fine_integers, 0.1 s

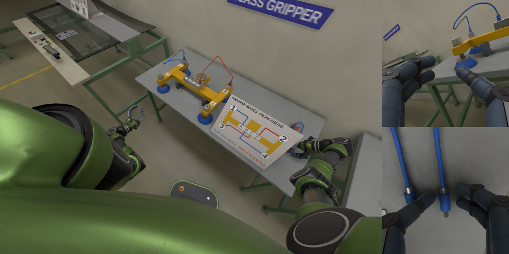R 557 -541 817, 0 0 -100, -27 -96 0, 28, tips 0 -23 145, 12 22 146, -12 22 146. L 514 552 905, 97 5 22, 14 -88 -45, 28, tips 0 23 145, 12 -22 146, -12 -22 146. Base. Camera 96 21 1632, 47 15 -87, 31 -95 0
55655,-54137,81684,31087,-4349,-4,2801,0,-2310,14545,1151,2202,14642,-1152,2198,14624,51378,55168,90541,-17020,3713,-21079,2784,0,2317,14542,1151,-2170,14628,-1152,-2183,14635,0,0,0

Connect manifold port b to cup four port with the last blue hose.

55634,-54164,81458,31070,-4360,-10,2295,0,-1811,14545,1152,1702,14642,-1152,1798,14624,51419,55147,90526,-17025,3719,-21070,2807,0,2293,14555,1151,-2108,14618,-1152,-2206,14637,-5,-11,1
